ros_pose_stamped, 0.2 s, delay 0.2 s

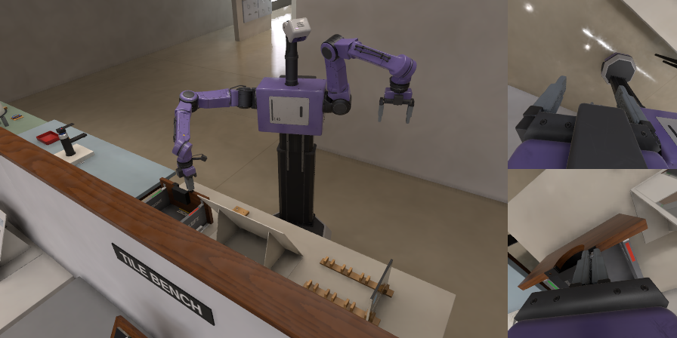R 541 -393 184, 0 0 -100, 64 77 0, 8. L 346 466 498, 0 0 -100, 0 -100 0, 94. Base. Camera 1714 300 1157, -79 -25 -56, -26 96 -6
right_pose: {position: {x: 0.5408, y: -0.3935, z: 0.1844}, orientation: {x: -0.339, y: -0.941, z: 0.001, w: 0.001}}
right_gripper: {position: 0.0079}
left_pose: {position: {x: 0.3455, y: 0.4656, z: 0.4981}, orientation: {x: -1.000, y: 0.000, z: 0.000, w: 0.000}}
left_gripper: {position: 0.0940}
base: {forward: 0.0000, left: 0.0000, turn_left: 0.000}

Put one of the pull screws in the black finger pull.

right_pose: {position: {x: 0.5412, y: -0.3936, z: 0.1735}, orientation: {x: -0.339, y: -0.941, z: 0.001, w: 0.001}}
right_gripper: {position: 0.0000}
left_pose: {position: {x: 0.3457, y: 0.4656, z: 0.4980}, orientation: {x: -1.000, y: 0.000, z: -0.001, w: 0.000}}
